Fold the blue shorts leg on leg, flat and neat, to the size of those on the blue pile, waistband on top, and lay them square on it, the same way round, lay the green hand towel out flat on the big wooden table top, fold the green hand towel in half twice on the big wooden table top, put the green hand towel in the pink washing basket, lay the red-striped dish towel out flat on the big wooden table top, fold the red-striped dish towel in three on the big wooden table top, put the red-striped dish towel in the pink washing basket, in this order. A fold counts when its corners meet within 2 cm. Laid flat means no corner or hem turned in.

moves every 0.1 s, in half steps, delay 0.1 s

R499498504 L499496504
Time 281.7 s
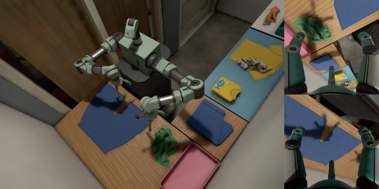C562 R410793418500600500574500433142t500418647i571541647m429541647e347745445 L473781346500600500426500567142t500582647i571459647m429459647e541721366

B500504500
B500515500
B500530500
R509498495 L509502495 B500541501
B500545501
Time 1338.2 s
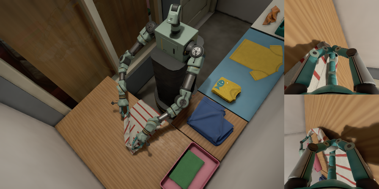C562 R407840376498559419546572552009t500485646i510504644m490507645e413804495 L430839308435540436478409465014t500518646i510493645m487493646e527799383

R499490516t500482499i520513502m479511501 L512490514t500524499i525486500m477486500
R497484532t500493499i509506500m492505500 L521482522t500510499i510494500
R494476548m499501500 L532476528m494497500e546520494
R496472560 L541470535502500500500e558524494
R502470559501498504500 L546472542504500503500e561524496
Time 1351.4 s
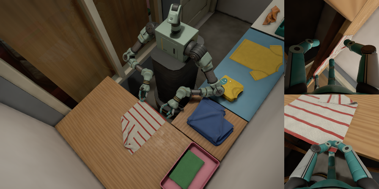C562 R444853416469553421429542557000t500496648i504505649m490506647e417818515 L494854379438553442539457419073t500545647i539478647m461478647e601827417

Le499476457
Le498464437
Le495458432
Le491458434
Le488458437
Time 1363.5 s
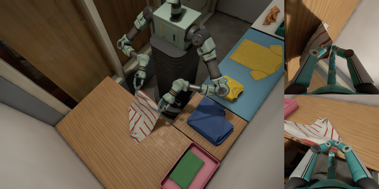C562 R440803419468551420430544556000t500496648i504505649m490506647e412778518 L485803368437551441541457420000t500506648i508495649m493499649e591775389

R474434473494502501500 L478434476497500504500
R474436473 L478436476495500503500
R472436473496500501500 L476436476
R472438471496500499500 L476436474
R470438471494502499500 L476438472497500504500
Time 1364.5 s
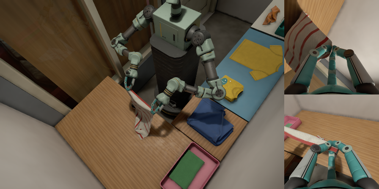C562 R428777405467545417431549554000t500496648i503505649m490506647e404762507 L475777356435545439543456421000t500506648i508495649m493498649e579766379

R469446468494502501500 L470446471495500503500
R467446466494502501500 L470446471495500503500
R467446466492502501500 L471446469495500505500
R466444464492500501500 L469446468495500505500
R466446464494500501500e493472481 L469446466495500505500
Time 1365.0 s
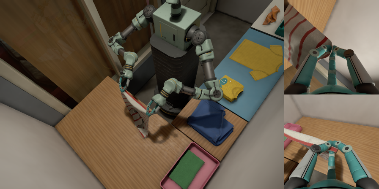C562 R420766397466541416432551552000t500496648i503506649m490506647e402755503 L468766348434542438544454422000t500506648i508495649m493498649e573761375

R464446463494500501500 L467446466495500505500
R464446463494500501500 L466446464495500505500
R462446461492500501500 L464446463495500505500
R462446461492502501500 L464446461495500505500
R462450461492502501500 L464450463495500505500
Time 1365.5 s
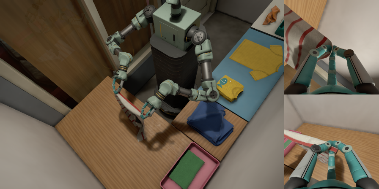C562 R412755388466537414431553550000t500496648i503505649m490506647e400748499 L460755340432537437546454424000t500506648i508495649m493498649e565757372

R462452459492502501500 L464452461495500505500
R460454459492500501500 L462454461495500505500
R458456458492500501500e498454475 L462456461495500505500
R456458458494500501500e496444477 L460458461495500505500
R458462458494500501500e496434477 L460460461495500505500
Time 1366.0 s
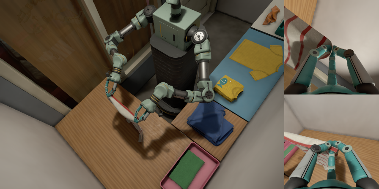C562 R403745378465532412432555547000t500496648i503505649m490506647e400739494 L452745330431532435547453426000t500506648i508495649m493498649e557752371

R458466458494500501500e500440474 L458464458495500505500
R456470458492502501500e505446470 L458470458495500505500
R456472458492502501500e507450471 L459472457495500505500
R455476456492502501500e512452467 L458476458495500507500
R455478456491500503500e514454464 L457478456493500507500
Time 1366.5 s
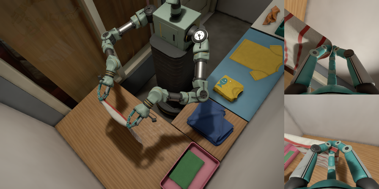C562 R393739368464527411432557545000t500496648i503505649m490506647e400727489 L442738320430528435549452427000t500506648i508495649m493498649e547749370

R453478454489500502500e521464461 L455478456493500507500t500482489i476514483m524512483
R453482456490500500500e523470457 L453482454493500507500t500483491i478513485m523511485
R453484454490500500500e529474448 L451482453493500507500t500481489i475515482m526513482
R456486458492500501500e531478446 L455486456493500507500t500478486i472517478m529515477
R460492463492500501500e533488447 L462492461495498505500t500476484i469519475m532516474
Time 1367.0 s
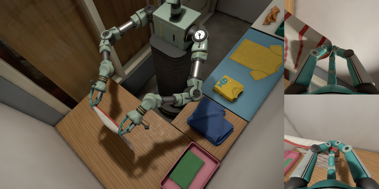C562 R383735356464521409431560541000t500496648i503505649m490505647e405720480 L432735309428521434551451429000t500506648i508495649m493498649e536744371

R468488470494502501500e532490453 L470490471495498505500t500473482i466520471m534518470
R479490480494502501500e527494460 L479492480t500474483i467519473m533517472
R491494492 L489496492498500502500t500480488i474516481m527513481
R498494500498500502500 Lt500484491i478513485m522511485
R501498504
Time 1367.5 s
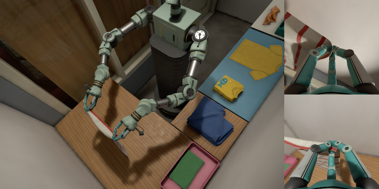C562 R377733350463517409431561539000t500497648i503505649m490505647e409718475 L426734303428517433553451431000t500506648i508495649m493498649e530741373

hold
hold
hold
hold
hold
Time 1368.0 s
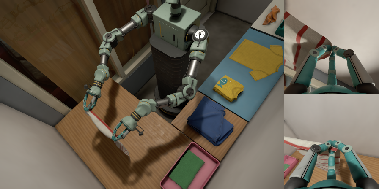C562 R377734350463517408431561539000t500497648i503505649m490505647e409718475 L426734303428517433553451431000t500506648i508495649m493498649e530741373

R505498507
hold
hold
hold
hold
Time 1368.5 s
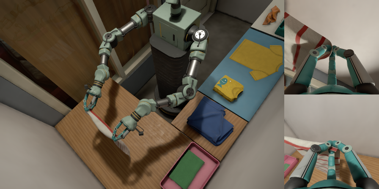C562 R377734350463517408431561539000t500497648i503505649m490505647e409718475 L426734303428517433553451431000t500506648i508495649m493498649e530741373

R501498504
hold
hold
hold
hold
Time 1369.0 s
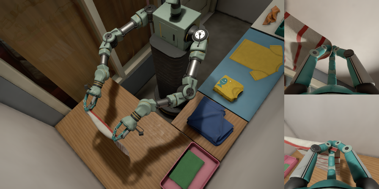C562 R377734350463517408431561539000t500497648i503505649m490505647e409718475 L426734303428517433553451431000t500506648i508495649m493498649e530741373

B503500500
B510500500
B519500500
B528500500
B535500500
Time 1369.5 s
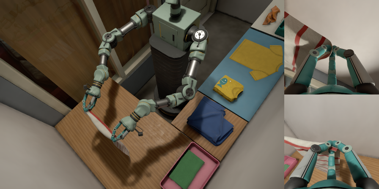C562 R374733348463516408431561539000t500497648i503505649m490505647e404718469 L423733301428517433553451431000t500506648i508495649m493498649e525741368

B541500500
B544500500
R503494507500500500500 B544500500
B542500499
B539500499
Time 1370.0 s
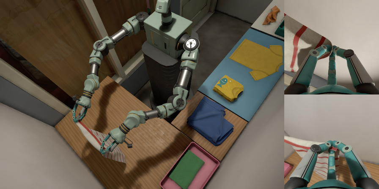C562 R358735330463517409431561539000t500497648i503505649m490505647e389718454 L407735283428518433553451431000t500506648i508495649m493498649e511741352

B534500500
B526500500
B517500500
B508500500
R508492512
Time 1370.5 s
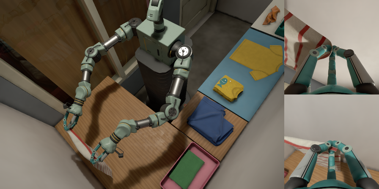C562 R348735320463517409431561539000t500497648i503505649m490505647e381718446 L397735273428518433553451431000t500506648i508495649m493498649e503742343

hold
hold
hold
hold
hold
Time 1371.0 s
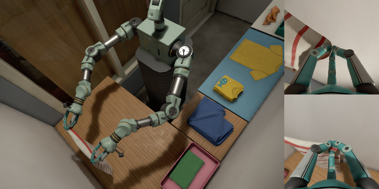C562 R349734322463517409431561539000t500497648i503505649m490505647e381718446 L398734274428517433553451431000t500506648i508495649m493498649e503741343

hold
hold
hold
hold
hold
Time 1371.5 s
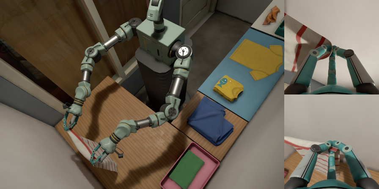C562 R349734321463517409431561539000t500497648i503505649m490505647e381718446 L398734274428517433553451431000t500506648i508495649m493498649e503741343

R501498504
hold
L501496504
hold
hold
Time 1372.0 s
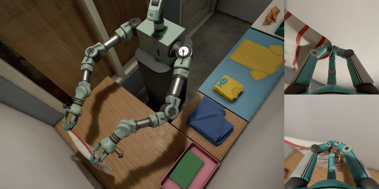C562 R349734321463517409431561539000t500497648i503505649m490505647e381718446 L398734274428517433553451431000t500506648i508495649m493498649e503741343

hold
hold
hold
hold
hold
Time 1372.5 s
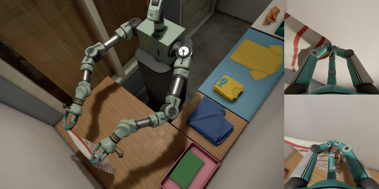C562 R349734321463517409431561539000t500497648i503505649m490505647e381718446 L398734274428517433553451431000t500506648i508495649m493498649e503741343

hold
hold
hold
hold
hold
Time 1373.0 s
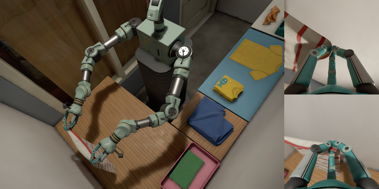C562 R349734321463517409431561539000t500497648i503505649m490505647e381718446 L398734274428517433553451431000t500506648i508495649m493498649e503741343

hold
hold
hold
hold
hold
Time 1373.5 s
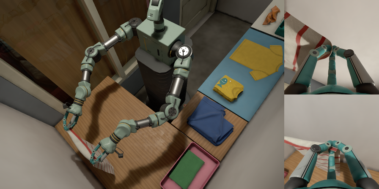C562 R349734321463517409431561539000t500497648i503505649m490505647e381718446 L398734274428517433553451431000t500506648i508495649m493498649e503741343

hold
hold
hold
R498504500 L498504500
R493512493 L493512495
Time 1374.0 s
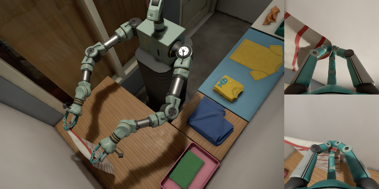C562 R349734321463517409431561539000t500497648i503505649m490505647e381718446 L398734274428517433553451431000t500506648i508495649m493498649e503741343

R486522487 L486522489
R484528485 L484526487
R486532489 L486530489
R494532497 L494530497
R507530509502500500500 L505530509502500498500
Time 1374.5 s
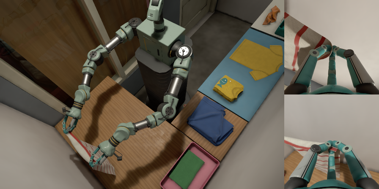C562 R346740317463517409431561539000t500497648i503505649m490505647e385722441 L395740271428517433553451431000t500506648i508495649m493498649e498742345

R517530521504500499500 L515530521503500496500
R529534533506500499500e483508519 L529530531505500495500
R539536543508500499500e475512530 L537534543505500495500
R546538552508500499500e470514544 L546536550505500495500
R552540555509500497500 L550540555505500493500
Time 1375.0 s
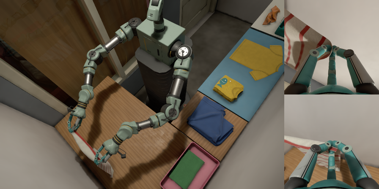C562 R352748324463522409431559542000t500497648i503505649m490505647e380725447 L400748277429522433551451429000t500506648i508495649m493498649e506749345

R553546558509500497500 L553544556505500493500t500482489i476514483m524512483
R553550556511500498500 L553550556507500493500t500479488i473516480m527514480
R548554553511498498500 L548554553507500493500t500481488i475515481m526513481
R545552546511498498500 L543552548507500493500t500482489i476514483m524512483
R541552545510498500500 L541550543507500493500t500484491i478513485m523511485
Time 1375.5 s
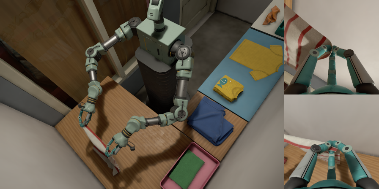C562 R362760335464529411432557546000t500497648i503505649m490505647e375730457 L411760288430529434549452427000t500506648i508495649m493498649e519758346

R541552543510500500500 L539550545507500493500
R539550545510500500500 L541550543507500493500
R541550543511500498500 L539550545506500491500
R541552543511498498500 L541550543506500491500
R541550543511498498500 L539550545508500491500
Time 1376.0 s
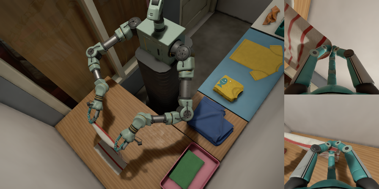C562 R371772344465536414432554550000t500497648i503505649m490505647e373734462 L420772297432536436546453425000t500506648i508495649m493498649e528764348

R539552543511498498500 L541552543507500493500
R539552543511500498500 L539550543507500493500
R539552543511500498500 L539552543507500493500
R541550543511500498500 L539550543507500493500
R541550543511498498500e504540513 L541552543507500493500
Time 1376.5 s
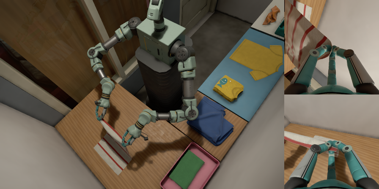C562 R380784353466543416433551554000t500497648i503506649m490506647e373740465 L429784306434543438544455422000t500506648i508495649m493498649e537770351

R541552543511498498500t500530478e506546515 L541550543505502493500
R539552543509498497500e506544515 L541550543506500491500
R539550543508500499500 L539550543506500491500
R539550543508500499500 L539550545507500493500
R541552543511500498500 L539552543507500493500
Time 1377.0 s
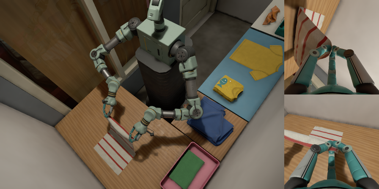C562 R388796362467550420433548557000t500497648i503506649m490506647e374749469 L437796315437550441541456420000t500506648i508495649m493498649e545774354

R539552543511498498500 L539550543507500493500
R539550543511498498500 L539552543507500493500
R539552543511498498500 L539552543507500493500
R541552543509498497500 L541552543507500493500
R541552543511498498500 L539550543505500493500
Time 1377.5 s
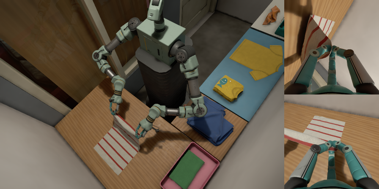C562 R397808371469556423433544559000t500497648i503506649m490506647e376755471 L446808324440556444539459418000t500506648i508495649m493498649e552777359

R541552543509498497500 L539550543506500491500
R539550543510500500500 L539552543506500491500
R541552543511500498500 L539552543507500493500
R540550541510500500500 L541552543507500493500
R539552543511498498500 L539550543507500493500
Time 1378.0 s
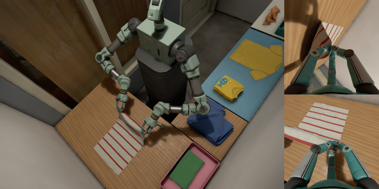C562 R406820380471562428433541562000t500497648i503506649m490505647e379763473 L455820333443562446537461416000t500506648i508495649m493498649e559780363

R539552543511498498500 L539550543508500491500
R539552543511498498500 L539550543508500491500
R541552543509498497500 L539552543507500493500
R539550543509498497500 L539552543507500493500
R539550543511498498500 L539550543507500493500
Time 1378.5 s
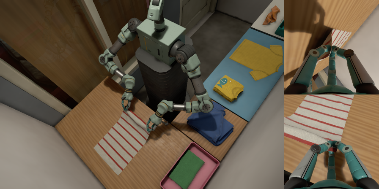C562 R415832389473568432433537564000t500497648i503506649m490505647e383770476 L464832342447568450534464413000t500506648i508495649m493498649e565782368

R538548541511500498500 L538548541505500493500
R536548539509500497500 L536546541505500493500
R534546536509500497500 L532544536505500493500
R529540531507500497500 L529540533505500495500
R526536529507500497500 L526536529505500495500
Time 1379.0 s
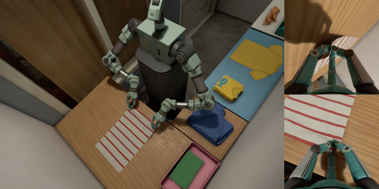C562 R422843397474573437433534566000t500497647i503506649m490505647e387777477 L471843350450573453533466412000t500506648i508495649m493498649e569784373

R520530524 L522530526
R519524521504500499500 L519524521503500496500
R514516514 L513516516
R510510512502500498500 L509510510502500498500
L505504507
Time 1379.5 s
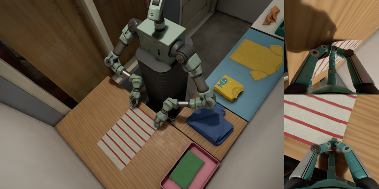C562 R426848401475575439434533567000t500497647i503506649m490505647e390780478 L475848354452575455532467411000t500506648i508495649m493498649e571785375

hold
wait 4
L500496500
R498496500
hold
hold
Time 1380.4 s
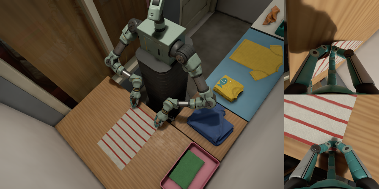C562 R426849401475575439434533567000t500497647i503506649m490505647e389780478 L475849354452576455532467411000t500506648i508495649m493498649e571785375

L500498502
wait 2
R501500504t500525482i469478470m530483475 L500500502t500488492i482511487m519509487
R503502507t500504493i490491488m512493489 L499502504t500503497i497503494m503500494
R505502507t500480499i517506498m490506498 Lt500518499i514492497m484489498
Rt500474501i526512499m482511500 L501498504t500521500i520488498m480486498
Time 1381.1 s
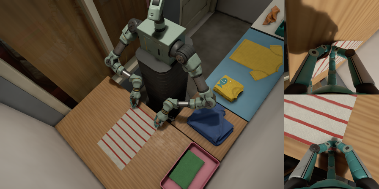C562 R426849402476575439434533567001t500493645i505505646m489505645e390780479 L475849354452576455532467411004t500510646i509495646m492497646e571785376

R505496505502500500500t500476500i527514499m479514501 L505496507500500498500t500525500i521488500m477485500
R509496506504500499500t500484500i517509500m486509502 L507494509501500496500t500514500i513493501m487492500
R512496510507502497500i506503500m492505501 L508496513503500492500i508496501
R516498513509504495500t500497501i500500501m494504502 L510498516508500491500t500501500i507496501
R518496513513506494500m493503501 L511498518510498489500i507496501
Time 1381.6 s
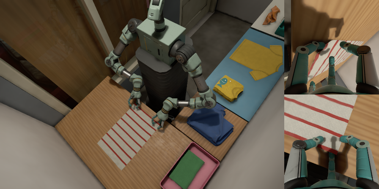C562 R428849403476578442435532569049t500467646i530517647m475515645e390780478 L476849356455578457531468410048t500534646i525486646m471484646e571785375

R518496511517510493500m493503502 L511496518514498486500i507496501
R519494509522512491500m493503502 L509494520517498483500i507496501
R519492507524514488500m494503502 L505490519519498481500i507496502
R515488505529516485500 L503490517522498477500
R512486502531520483500 L500486514525498474500
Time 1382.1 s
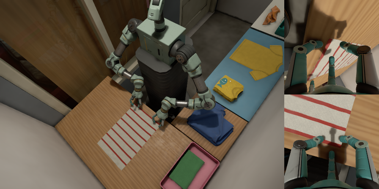C562 R432848405478588458444524579053t500467647i529516647m468519648e392780473 L479848360466588467529476407053t500533646i533481647m471484646e567784372

R508484499534522481500m501499500 L496484511527498472500i498501500
R504486499534522479500m503498499 L492484509527498470500i496502499
R503486496534520477500m504498499 L491486505527498470500
R499488496533518475500 L489488504529498470500
R499490494533518475500 L489490502529496470500i498501500
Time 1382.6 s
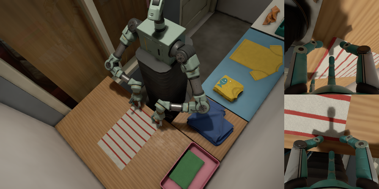C562 R433846405488598484460510591051t500467647i528516647m470517647e392775464 L478846362486598485527490404051t500533646i530483646m471484646e556783365

R497494493531518475500 L489492502529496472500
R499496496531516475500e506488475 L491496503527498472500
R498498498526512476500 L493498503526498476500
R498500502521508481500 L495500503522500479500
R500502502515506484500 L497500504517500485500
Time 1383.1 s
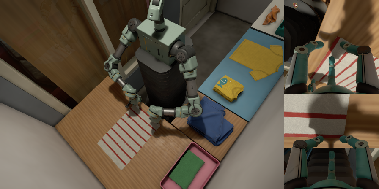C562 R433846404505600506470496595050t500467647i528516647m471517647e393772458 L477846362506600506528504404050t500533646i528484647m471484646e543781360

hold
hold
hold
R500498502500500500500
R500498502
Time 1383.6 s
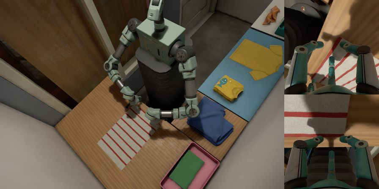C562 R434846404509599510472493596050t500467647i528516647m471517647e393772458 L477846363510599510528507404050t500533646i528484647m471484646e541780359

L500498502
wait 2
Re499500496 Le494508499
Re495504495 Le494510497
R500496502e493508495 Le495514493
Re491510494 L500494502e496514487
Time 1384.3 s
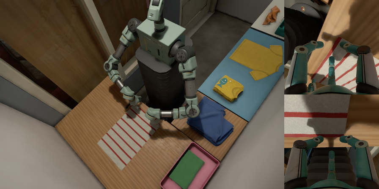C562 R433846404509599510472493596050t500467647i528516647m471517647e393772457 L476846363510599510528507404050t500533646i528484647m471484646e541781359

R500494502e487512492 Le497516483
Re485514491 Le495518481
Re485516491 Le495520479
Re486516489 Le493520479
Re486516489 Le494520477
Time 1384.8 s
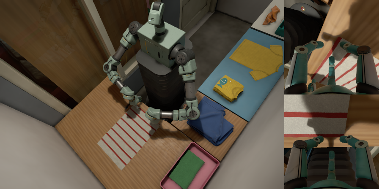C562 R433846404509599510472493596050t500467647i528516647m471517647e390776456 L476846363509599510528507404050t500533646i528484647m471484646e541785355

Re484516489 Le494520477
Re486516489 Le492520476
Re486516489 L502496502500500498500e491520478
Re488516490 Le491518478
Re488514488 Le491518478
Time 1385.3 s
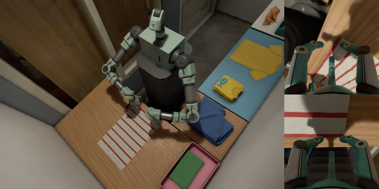C562 R433846404509599510472493596050t500467647i528516647m471517647e387779455 L476846362510599509528506404050t500533646i528484647m471484646e541789351

Re488514488 Le491518478
Re488514488 Le491518478
Re490514488 Le491518478
Re491512490 Le491516482
R502498502e493512493 L499498504e492512487
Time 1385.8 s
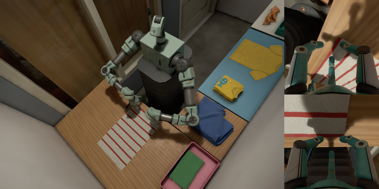C562 R433846404509599510472493596050t500467647i528516647m471517647e383782452 L477846362510599510528506404050t500533646i528484647m471484646e540793345

R500498502e495508493 Le493510491
Re497506495
hold
hold
hold
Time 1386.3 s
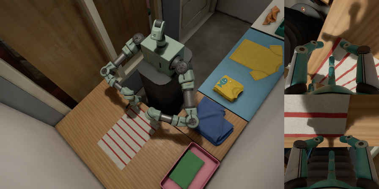C562 R433846404510599510472493596050t500467647i528516647m471517647e382783451 L476846363510599510528507404050t500533646i528484647m471484646e539795344

hold
hold
R500502502 L500502502
R498504500 L498504502
R494508497 L496508501
R495510495 L494510501
